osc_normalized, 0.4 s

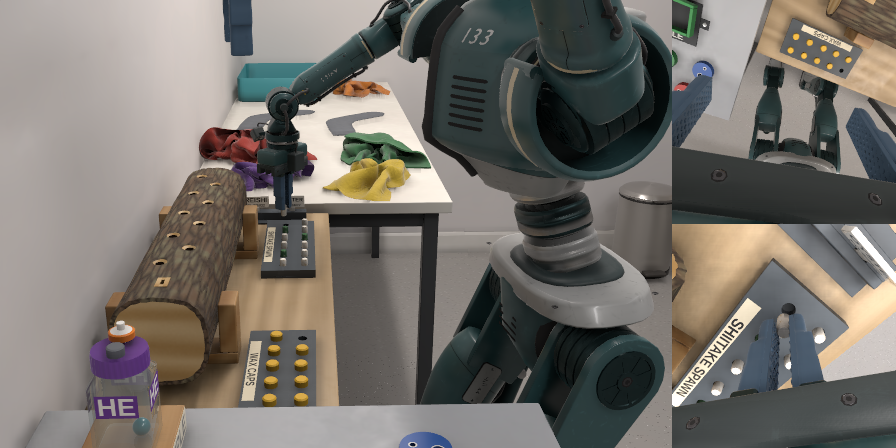R 293 -561 66, 1 0 -100, -71 -71 -1, 10. L 416 152 484, 0 0 -100, 0 -100 0, 110. Base. Camera 465 975 571, -17 -93 -34, -98 18 0

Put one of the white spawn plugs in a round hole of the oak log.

[0.288, 0.089, 0.500, 0.000, 0.000, 0.000, 0.90, 0.000, 0.000, 0.000, 0.000, 0.000, 0.000, -1.00, 0.000, 0.000, 0.000]
